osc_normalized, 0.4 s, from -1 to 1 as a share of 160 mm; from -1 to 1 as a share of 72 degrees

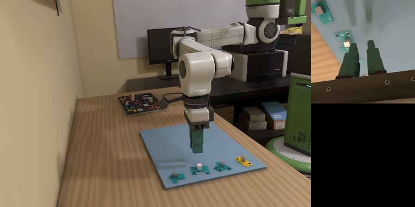R 859 270 61, -1 0 -100, -38 -92 0, 19. Base. Camera 1226 793 404, -41 -86 -32, -89 45 -6

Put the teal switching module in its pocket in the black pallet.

[0.043, 0.165, -0.082, -0.002, -0.003, -0.010, 0.61, 0.000, 0.000, 0.000]
